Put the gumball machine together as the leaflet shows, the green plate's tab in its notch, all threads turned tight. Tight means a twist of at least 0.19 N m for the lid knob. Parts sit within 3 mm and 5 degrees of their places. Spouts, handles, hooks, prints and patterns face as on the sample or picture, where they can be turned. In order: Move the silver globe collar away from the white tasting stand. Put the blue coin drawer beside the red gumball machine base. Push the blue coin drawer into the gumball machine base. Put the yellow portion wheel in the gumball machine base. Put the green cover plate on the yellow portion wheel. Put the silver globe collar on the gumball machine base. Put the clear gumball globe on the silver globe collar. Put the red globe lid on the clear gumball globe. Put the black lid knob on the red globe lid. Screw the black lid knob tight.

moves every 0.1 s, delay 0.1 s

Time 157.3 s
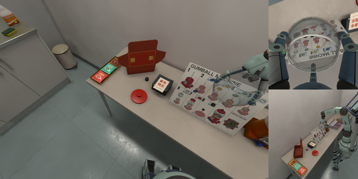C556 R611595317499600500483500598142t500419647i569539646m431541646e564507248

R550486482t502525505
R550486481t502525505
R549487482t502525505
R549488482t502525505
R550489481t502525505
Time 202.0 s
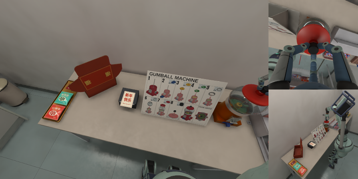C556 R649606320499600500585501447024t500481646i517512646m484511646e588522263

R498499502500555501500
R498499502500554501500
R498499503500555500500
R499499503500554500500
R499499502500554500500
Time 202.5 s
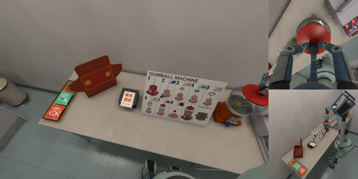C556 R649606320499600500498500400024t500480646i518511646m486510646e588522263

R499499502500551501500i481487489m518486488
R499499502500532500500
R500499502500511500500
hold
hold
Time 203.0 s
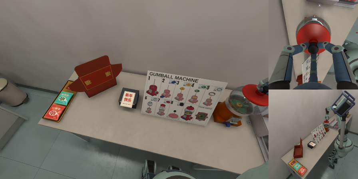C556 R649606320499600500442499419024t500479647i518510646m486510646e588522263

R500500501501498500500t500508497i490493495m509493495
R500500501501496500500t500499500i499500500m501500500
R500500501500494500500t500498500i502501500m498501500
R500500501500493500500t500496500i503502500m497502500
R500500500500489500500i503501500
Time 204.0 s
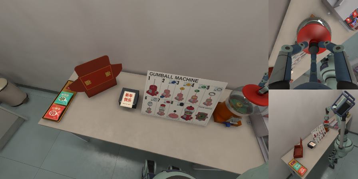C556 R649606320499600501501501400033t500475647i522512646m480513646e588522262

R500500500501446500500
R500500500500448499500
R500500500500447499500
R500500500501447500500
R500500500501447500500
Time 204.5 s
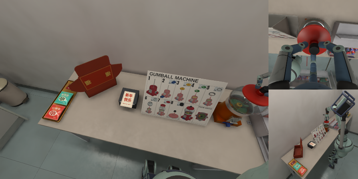C556 R649606320499600501585501448034t500475647i521513646m479513647e588522262

R500500500500446499500
R500500500500447499500
R500500500500448500500
R500500500500447500500
R500500500501447500500
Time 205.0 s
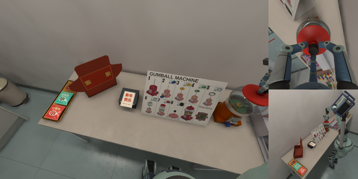C556 R649606320499600501590501544034t500475647i521513646m478513647e588522262

R500500500501446500500
R500500500500446499500
R500500500500446499500
R500500500500447500500
R500500500500447500500
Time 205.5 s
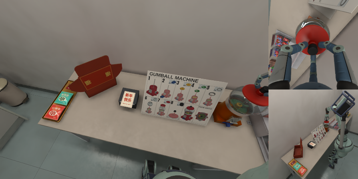C556 R649606320499600501511499599034t500475647i521513646m478513647e588522262

R500500500501446499500
R500500500501446499500
R500500500500446499500
R500500500500447500500
R500500500500448500500
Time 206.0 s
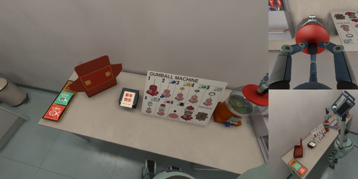C556 R649606320499600501421499562034t500475647i521513646m478513647e588522262

R500500500501447499500
R500500500501447499500
R500500500500446500500
R500500500500450500500
R500500500500469500500
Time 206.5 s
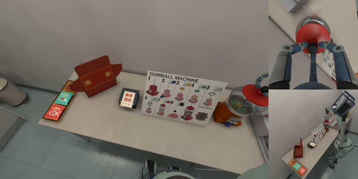C556 R649606320498600501406499467035t500475647i521513646m478513647e588522262

hold
hold
hold
R500500500500503500500t500506500i496497500m504497500
R500500500500510500500
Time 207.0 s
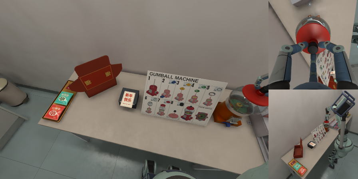C556 R649606320498600501413499451034t500475647i521513646m478513647e588522263

R500500500500528500500t500506500m504497500
R500500500500545500500t500500499i501500500m504497500
R499500500500553500500m504498500
R499501500500555501500m505498500
R500500499499555501500t500510497i492495497m506497497
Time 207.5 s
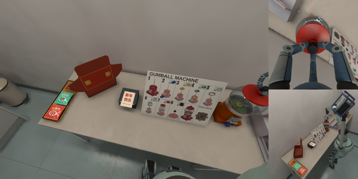C556 R649606320499600501402499519028t500476647i520511647m483509647e588522262

R500500499499554501500t500517494i484491493m513493492
R499500499499554501500t500521491i479488488m520488487
R499500499500555501500i481489489
R499500500500555500500i483488490m521487487
R498499500499554500500t500518492
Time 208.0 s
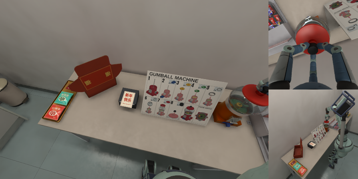C556 R649606320499600501466498594024t500479647i516511646m483510647e588522262

R498499500499554501500m520488487
R498500500500555501500
R498499500500554501500
R498499500500555501500
R498499500500555501500
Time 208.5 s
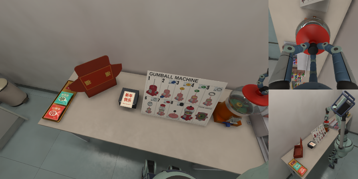C556 R649606320499600501563500578024t500480647i516511646m483510646e588522262

R498499500500555501500i484486490
R498499500500555501500
R498499500499554501500
R498499501499554501500
R498499501500555500500t500515493i483485489m521485487
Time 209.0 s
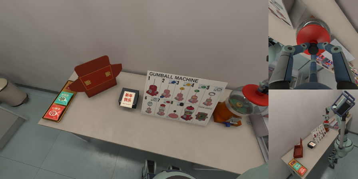C556 R649606320499600501599501486024t500481646i516511646m483511646e588522262

R498499500500555500500
R498499501500554501500
R498499501500554501500
R498499501500554501500
R498499501500554501500
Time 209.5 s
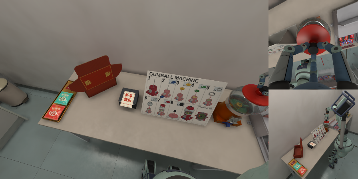C556 R649606320499600501538501407024t500480647i518510646m484510646e588522262

R498499501499554501500i481487489m519486488
R498499502499555501500
R499499502500551500500
R499499501500532500500
hold
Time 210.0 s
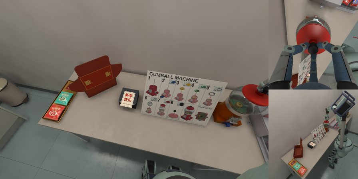C556 R649606320499600501445500416024t500479647i518509646m485510646e588522262

Rt500517492i480489489m518486488
hold
Rt500513494i485491492m514489491
R499499501500498500500t500505499i495496498m505496498
R499500501500496500500t500499500i501500500m499501500
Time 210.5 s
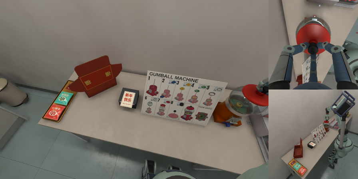C556 R649606320499600501442500418024t500479647i517510646m484510646e588522262

R499500501501494500500t500497500i503501500m498502500
R500500501501493500500t500496500i504501500m497502500
R500500500500489500500
R500500500500483500500t500498500m498501500
R500500500500469500500i500501500m498501500
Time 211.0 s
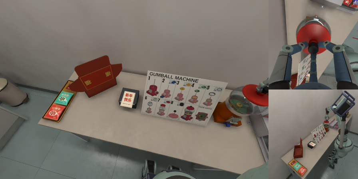C556 R649606320499600501455500411033t500475648i522511646m481512647e588522262

R500500500500454500500t500500499m498501500
R500500500500448500500t500501499
R500500500501446499500
R500500500501447499500m499500500
R500500500500447500500
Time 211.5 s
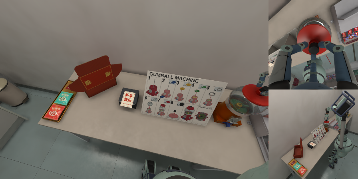C556 R649606320499600501541501409034t500475646i522512646m479513647e588522262

R500500500500447500500
R500500500501447500500
R500500500501447500500
R500500500500446499500
R500500500500447499500
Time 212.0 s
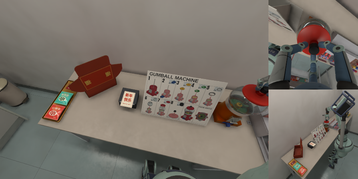C556 R649606320499600501599501486034t500475646i522512646m479513647e588522262

R500500500501447500500
R501500500501446500500
R500500500500447499500
R500500500500447499500
R500500500500447500500
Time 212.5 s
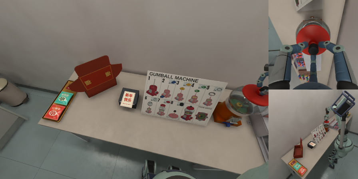C556 R649606320499600501565500576034t500475646i522512646m479513647e588522262

R500500500500447500500
R500500500501447500500
R500500500501447499500
R500500500500446499500
R500500500500446499500
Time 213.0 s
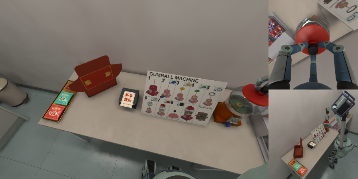C556 R649606320499600501471498596034t500475646i522512646m479513647e588522262

R500500500500447500500
R500500500500448500500
R500500500501447499500
R500500500501447499500
R500500500500446499500
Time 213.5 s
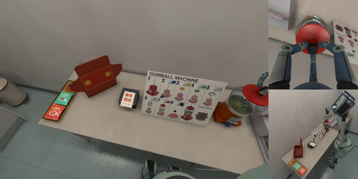C556 R649606320499600501404499526034t500475646i522512646m479513647e588522262

R500500500500447500500
R500500500500451500500
R500500500501469500500
hold
hold
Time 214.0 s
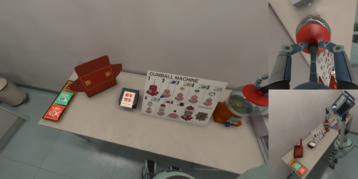C556 R649606320498600501413499451034t500475646i522512646m479513647e588522262

R500500500500500500500
hold
Rt500505500i496498500m504497500
R500500500500504500500
R500500500500510500500t500505500i496498500m504497500
R500500500499527500500t500499500i500499500m505497500
R499500500499545500500i500500499m505497500
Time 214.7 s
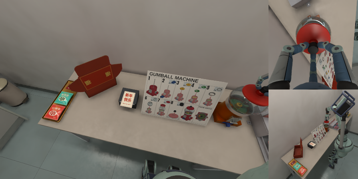C556 R649606320499600501408499461028t500478647i519511647m482510647e588522262

R499501500499554500500t500503499i498499499m502499499
R500500499500555501500t500510497i490495496m507496496
R501500499500554501500t500517493i483491492m514491491
R500500499499555501500t500520491i480488489m519488488
R499500499499555501500i482487490m520488488
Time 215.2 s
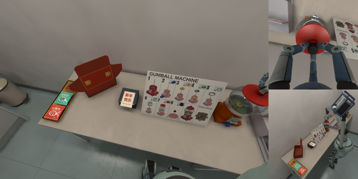C556 R649606320499600501418498557024t500479647i516511646m484509647e588522262

R499500499500555500500t500518492i484486490
R499500499500555500500t500517492
R499499499499555501500
R498499499499555501500
R498500499500554501500
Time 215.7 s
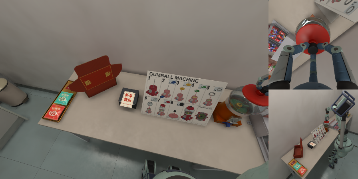C556 R649606320499600501507499600024t500479647i516511646m484510646e588522262

R498500499500554501500
R498499499500554501500t500517492i485485490
R497499499500555501500
R497499500500554501500
R497499500499554501500i484483489m519486488
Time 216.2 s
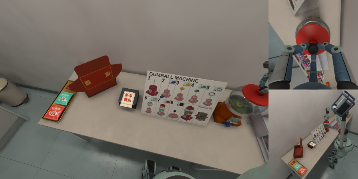C556 R649606320499600501589500545024t500480646i516512646m484511646e588522262

R497499500499554501500
R498499501500555501500
R498499501500555501500
R497499501500554500500
R498499501500555500500
